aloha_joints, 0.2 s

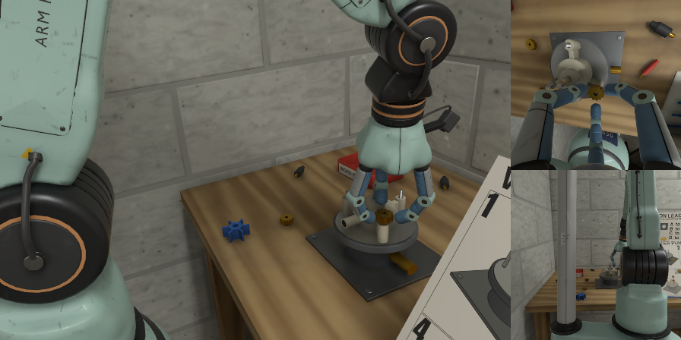R joints -3 5 122 15 43 102, 377 67 117, 5 19 -98, -33 -92 -19, 33, tips 0 -24 146, 21 12 147, -21 12 147. Torso joints 264. Base. Camera 119 -375 421, 16 89 -42, 97 -21 -9
[-0.054, 0.088, 2.124, 0.264, 0.742, 1.773, 0.23, 0.000, -0.024, 0.146, 0.021, 0.012, 0.147, -0.021, 0.012, 0.147, 0.264, 0.000, 0.000, 0.000]

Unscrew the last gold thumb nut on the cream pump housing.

[-0.062, 0.101, 2.128, 0.258, 0.725, 2.262, 0.23, 0.000, -0.024, 0.146, 0.021, 0.012, 0.147, -0.021, 0.012, 0.147, 0.264, 0.000, 0.000, 0.000]
